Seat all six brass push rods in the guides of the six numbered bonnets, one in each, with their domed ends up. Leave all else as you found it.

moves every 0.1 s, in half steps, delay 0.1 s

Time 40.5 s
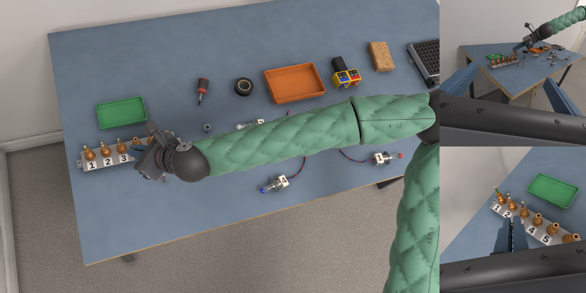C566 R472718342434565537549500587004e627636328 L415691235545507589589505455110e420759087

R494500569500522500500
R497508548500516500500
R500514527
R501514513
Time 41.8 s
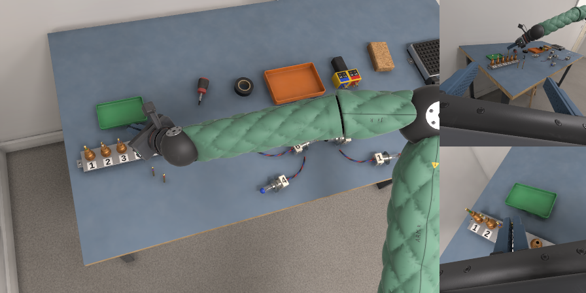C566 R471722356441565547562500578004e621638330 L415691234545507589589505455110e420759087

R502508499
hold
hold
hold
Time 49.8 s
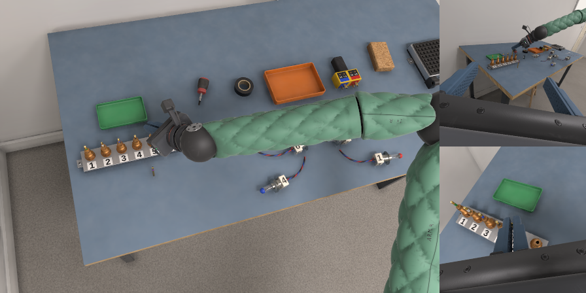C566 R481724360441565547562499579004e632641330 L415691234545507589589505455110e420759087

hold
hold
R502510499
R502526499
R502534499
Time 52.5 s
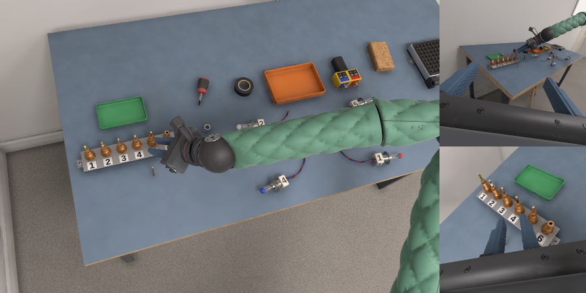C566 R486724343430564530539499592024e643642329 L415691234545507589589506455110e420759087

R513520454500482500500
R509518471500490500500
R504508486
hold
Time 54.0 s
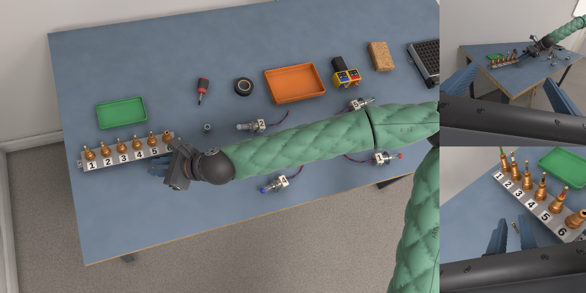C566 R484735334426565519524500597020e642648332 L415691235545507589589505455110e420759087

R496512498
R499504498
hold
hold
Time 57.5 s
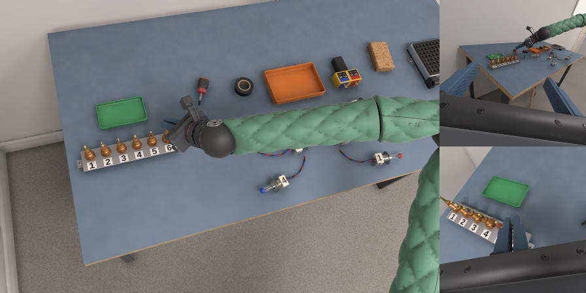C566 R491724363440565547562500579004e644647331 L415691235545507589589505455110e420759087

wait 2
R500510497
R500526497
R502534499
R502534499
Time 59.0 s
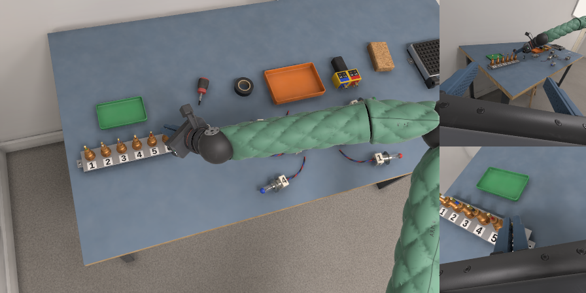C566 R491734363440564547562500579004e643652333 L415691234545507589589506455110e420759087

hold
R503492497500500500517
R506472492
R511448485500500500517e502470487
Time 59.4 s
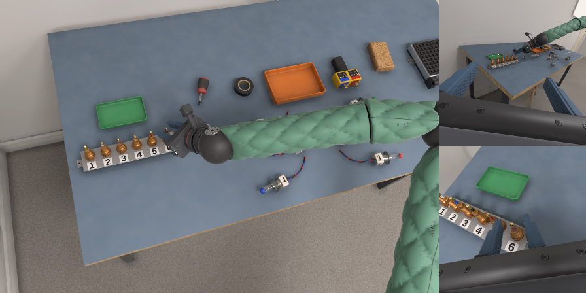C566 R491734363440565547562500579041e643652333 L415691235545507589589505455110e420759087

R520424474
R528410462500500500511
R534412451
R535420446
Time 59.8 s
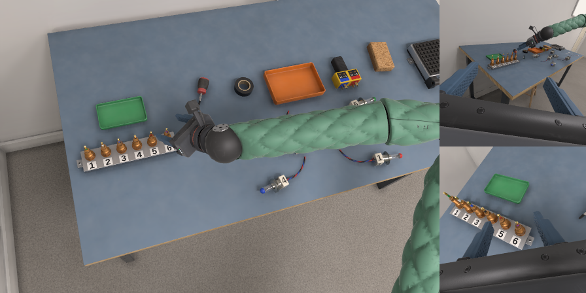C566 R495720358440564547562500579069e650646329 L415691234545507589589506455110e420759087

R533436450
R527450458
R516472475
hold
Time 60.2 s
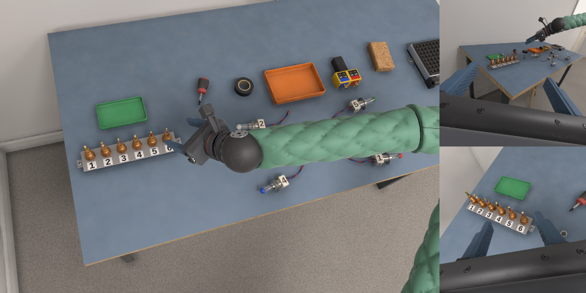C566 R502706348440564547562500579069e659644325 L415691234545507589589506455110e420759087

hold
hold
hold
hold
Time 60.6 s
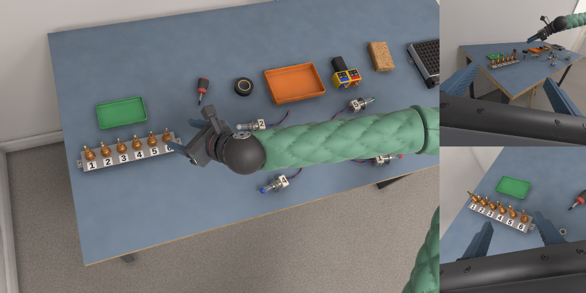C566 R502705347440565547562500579069e660644324 L415691235545507589589505455110e420759087

hold
hold
hold
hold
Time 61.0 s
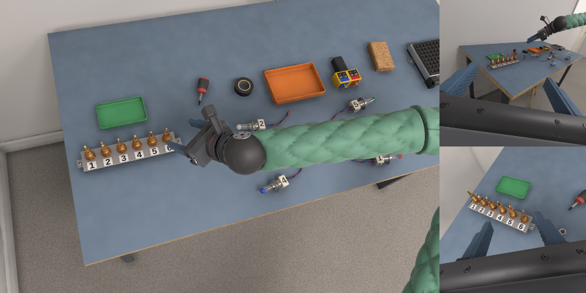C566 R503705347440565547562500579069e660644324 L415691235545507589589506455110e420759087

hold
hold
hold
hold
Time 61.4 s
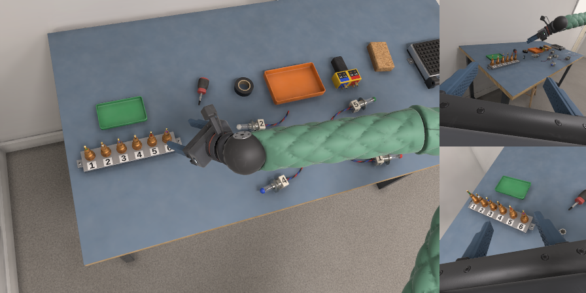C566 R503705347440565547562500579069e660644324 L415691235545507589589505455110e420759087

done
